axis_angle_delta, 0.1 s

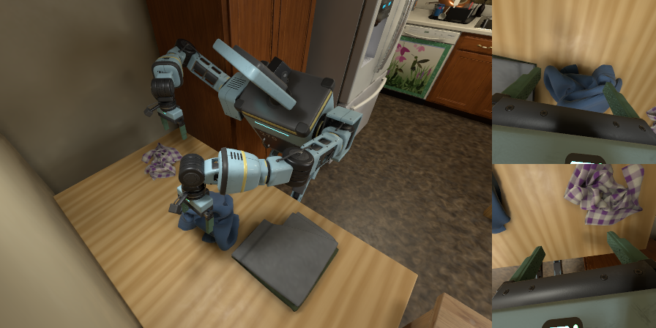R 421 -346 1011, 0 0 -100, 0 -100 0, 110. L 662 34 970, 11 -2 -99, -6 -100 1, 110. Base. Camera 913 448 1644, -56 -45 -69, -61 79 -2

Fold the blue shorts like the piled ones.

right position: 0.0 0.0 0.0
left position: 1.1 -0.1 -0.6; rotation: -0.15 -0.99 0.03 1.3
base: 0.0 0.0 0.0
